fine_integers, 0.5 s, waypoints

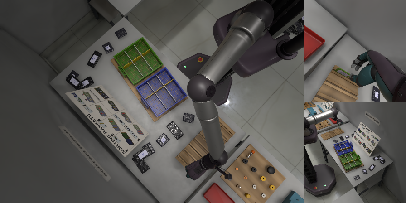R 493 479 863, 0 0 -100, 95 31 0, 16, tips 15 31 124, 24 63 125, 6 62 125, -10 40 66, -22 39 60. Base. Camera 607 217 1972, -7 -15 -99, -89 45 0
49294,47934,86291,18404,25434,-14,1595,1506,3141,12398,2363,6270,12527,596,6202,12503,-990,4008,6639,-2153,3856,5960,0,0,0

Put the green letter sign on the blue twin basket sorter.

49030,48075,82317,18403,25431,-16,1609,1519,3127,12399,2364,6320,12540,600,6232,12499,-993,4014,6657,-2130,3851,5955,1,-12,0
